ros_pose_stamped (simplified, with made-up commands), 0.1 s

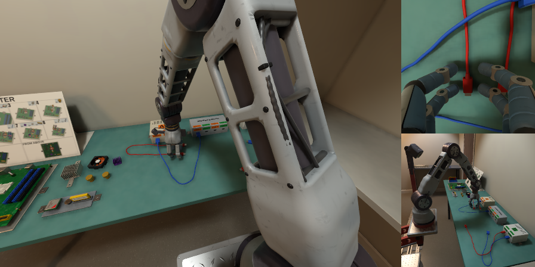R 783 182 23, 1 0 -100, 97 -23 1, 29, tips 18 -22 147, 18 23 146, -18 23 146, -18 -23 147. Base. Head -13 40. Camera 320 171 514, 75 -18 -64, -23 -97 0
pose: {position: {x: 0.7826, y: 0.1818, z: 0.0227}, orientation: {x: 0.784, y: 0.621, z: 0.005, w: 0.002}}
gripper: {position: 0.0293}
thumb: {thumb_x: 0.0183, thumb_y: -0.0223, thumb_z: 0.1467}
index: {index_x: 0.0184, index_y: 0.0230, index_z: 0.1462}
middle: {middle_x: -0.0184, middle_y: 0.0231, middle_z: 0.1464}
ring: {ring_x: -0.0184, ring_y: -0.0227, ring_z: 0.1465}
base: {forward: 0.0000, left: 0.0000, turn_left: 0.000}
head: {pan: -0.231, tilt: 0.699}

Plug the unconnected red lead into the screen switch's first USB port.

pose: {position: {x: 0.7836, y: 0.1825, z: 0.0127}, orientation: {x: 0.784, y: 0.621, z: -0.004, w: -0.002}}
gripper: {position: 0.0157}
thumb: {thumb_x: 0.0183, thumb_y: -0.0133, thumb_z: 0.1467}
index: {index_x: 0.0184, index_y: 0.0150, index_z: 0.1462}
middle: {middle_x: -0.0184, middle_y: 0.0151, middle_z: 0.1464}
ring: {ring_x: -0.0184, ring_y: -0.0147, ring_z: 0.1465}
base: {forward: 0.0000, left: 0.0001, turn_left: 0.000}
head: {pan: -0.229, tilt: 0.697}
